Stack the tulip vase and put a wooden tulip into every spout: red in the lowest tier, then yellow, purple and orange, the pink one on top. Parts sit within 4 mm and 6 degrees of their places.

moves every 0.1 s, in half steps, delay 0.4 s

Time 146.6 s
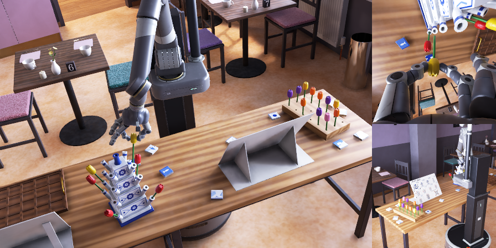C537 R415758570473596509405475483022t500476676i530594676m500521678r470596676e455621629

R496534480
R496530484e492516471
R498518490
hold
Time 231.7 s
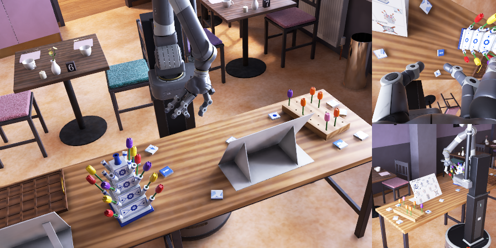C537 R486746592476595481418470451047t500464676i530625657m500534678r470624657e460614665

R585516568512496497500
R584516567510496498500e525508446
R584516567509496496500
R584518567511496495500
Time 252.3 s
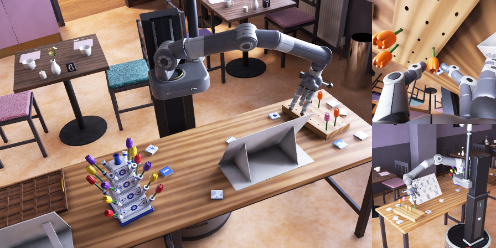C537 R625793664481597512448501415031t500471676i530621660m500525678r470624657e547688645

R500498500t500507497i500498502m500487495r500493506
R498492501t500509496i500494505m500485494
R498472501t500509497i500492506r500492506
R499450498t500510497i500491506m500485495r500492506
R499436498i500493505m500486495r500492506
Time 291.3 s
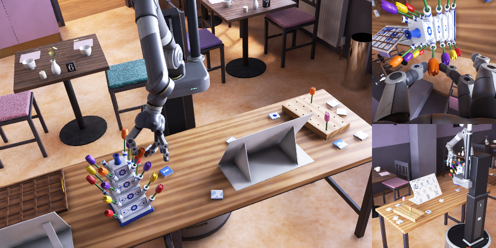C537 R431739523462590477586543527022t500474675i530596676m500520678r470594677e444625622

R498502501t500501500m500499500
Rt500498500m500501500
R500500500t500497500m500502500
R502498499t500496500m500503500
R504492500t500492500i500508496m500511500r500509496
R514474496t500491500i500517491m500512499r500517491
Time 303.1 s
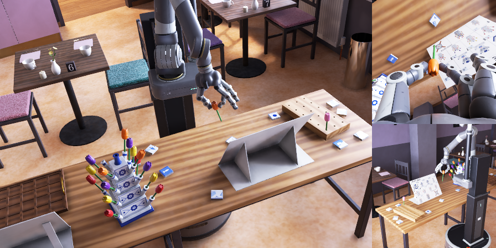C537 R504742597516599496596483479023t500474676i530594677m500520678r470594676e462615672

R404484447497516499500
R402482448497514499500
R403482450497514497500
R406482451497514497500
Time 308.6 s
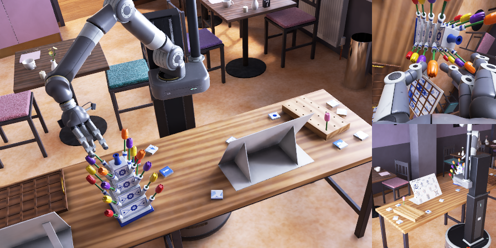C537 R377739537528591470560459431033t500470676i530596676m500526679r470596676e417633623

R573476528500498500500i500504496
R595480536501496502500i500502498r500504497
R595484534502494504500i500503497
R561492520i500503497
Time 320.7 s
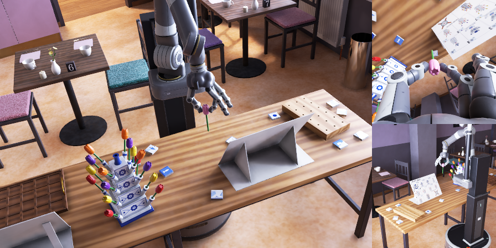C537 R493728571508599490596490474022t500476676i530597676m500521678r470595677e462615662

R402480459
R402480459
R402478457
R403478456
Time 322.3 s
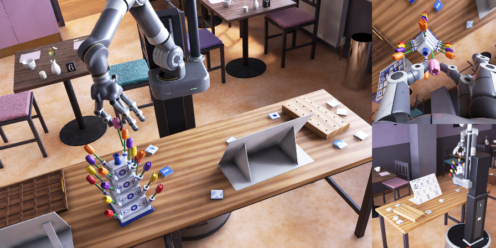C537 R409708533507599492596491473022t500476676i530597676m500521678r470594677e431623634

hold
hold
hold
R503512501500500504500
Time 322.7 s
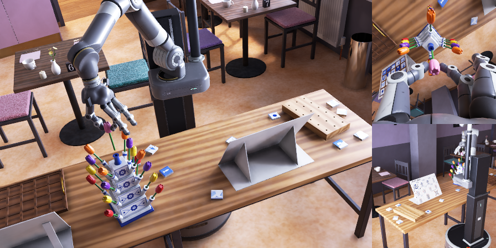C537 R403709530507599492596491473022t500476676i530597676m500521678r470594677e426626629

R503526501499500509500
R503532501
R502534499
R498538501
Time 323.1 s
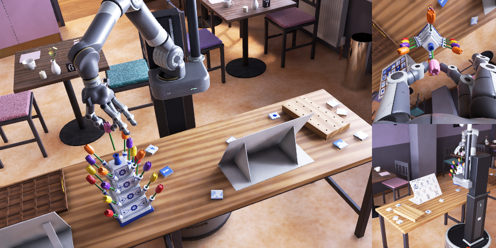C537 R403710530506599491596491473022t500476676i530597676m500521678r470595677e426626629

R500542500
R501540502
R500534500
R498520501
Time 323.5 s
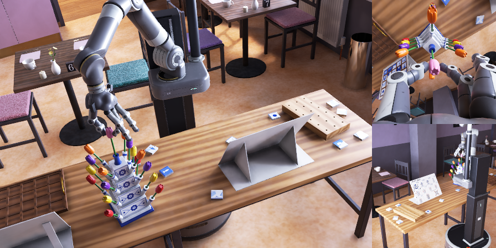C537 R403717530503600491596495473022t500476676i530597676m500521678r470594677e427626629

R500506500
hold
hold
R500502500t500507498i500499500m500488496
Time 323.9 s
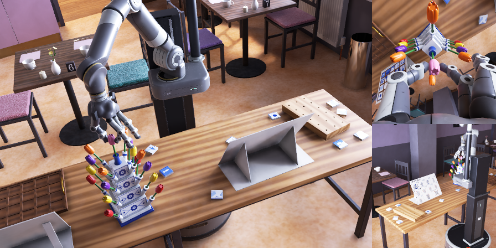C537 R403725530503600491596495473022t500476676i530597676m500521678r470594677e425627627

Rt500502499i500499500m500496499
Rt500499500i500501500m500501500
Rt500498500i500501500m500502500
R500498500t500497500m500503500
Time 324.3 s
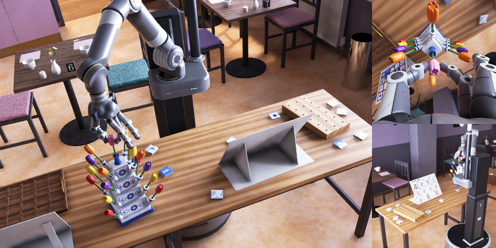C537 R403725530503600491596495473022t500476676i530597676m500521678r470594677e425627627

R500492500t500496500m500504500
R500474500t500488500i500513492m500512500r500515492
R500458500t500484500i500516491m500516500r500520488
R501450502i500516490m500513499r500521487
R506450504i500514490r500516489
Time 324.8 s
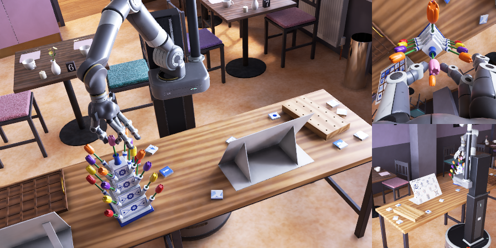C537 R403726530503600491596495473027t500474676i530597676m500524679r470594677e425627627

R525452513i500510492r500512491
R546458526i500509492r500507494
R566464539i500506495
R572472543
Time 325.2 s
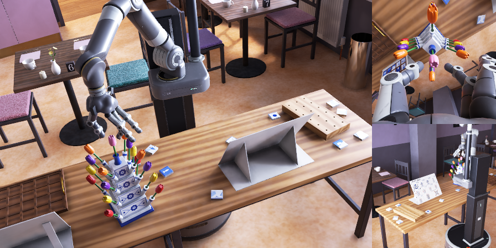C537 R403718530503600491596495473054t500460676i530612667m500538679r470612667e427626629

R562480535r500504497
R547486524
R524494511r500503497
hold
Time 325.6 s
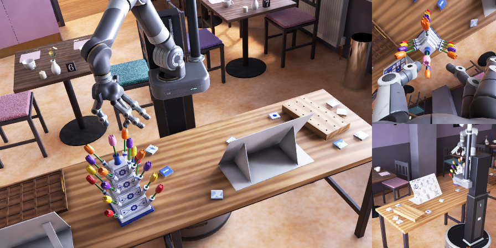C537 R410709534503600491596495473060t500457676i530622659m500540678r470623659e434621636

hold
hold
hold
hold
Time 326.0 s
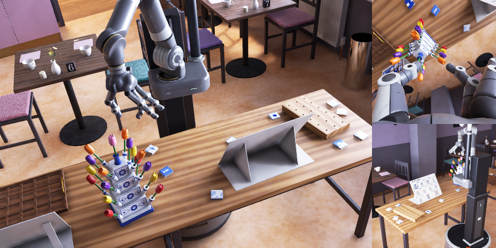C537 R423705541503600491596495473060t500457676i530625657m500541678r470625657e441618642

R500500500
hold
hold
hold
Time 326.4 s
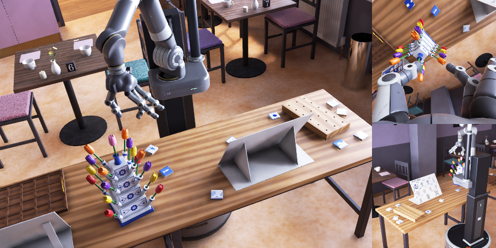C537 R423705541503600491596495473060t500457676i530625657m500541678r470625657e441618642

hold
hold
hold
hold
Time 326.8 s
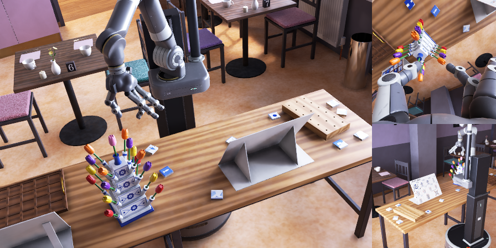C537 R423705541503600491596495473060t500457676i530625657m500541678r470625657e441618642

hold
hold
hold
hold
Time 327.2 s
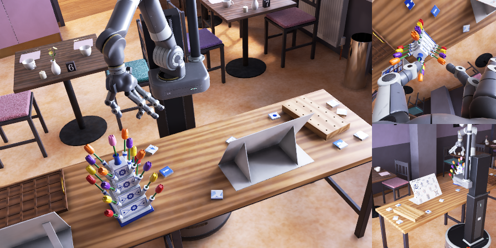C537 R423705541503600491596495473060t500457676i530625657m500541678r470625657e441618642

done
